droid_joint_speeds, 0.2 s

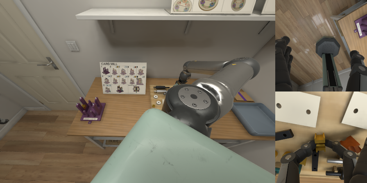R joints 87 115 -118 84 -59 6 12, 142 -723 31, 2 2 -100, 67 74 3, 15, tips 0 -19 145, 23 98 133, 0 14 146, -23 99 132. L joints 132 21 -129 82 -75 41 -127, 594 191 373, 0 0 -100, 0 -100 0, 126, tips 0 76 145, 23 -74 147, 0 -74 147, -23 -74 147. Torso joints 816. Base. Head -54 48. Camera 100 -66 701, 39 -54 -75, -81 -59 0

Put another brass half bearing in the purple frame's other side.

[0.00, 0.00, 0.00, 0.01, 0.00, 0.00, 0.00, 1.00, 0.000, 0.000, 0.000, 0.000, -0.019, 0.013, 0.000, -0.008, -0.003, 0.000, -0.018, 0.015, 0.00, 0.00, 0.00, 0.00, 0.00, 0.00, 0.00, 0.00, 0.000, 0.000, 0.000, 0.000, 0.000, 0.000, 0.000, 0.000, 0.000, 0.000, 0.000, 0.000, 0.000, 0.000, 0.000, 0.00, 0.00, 0.00]
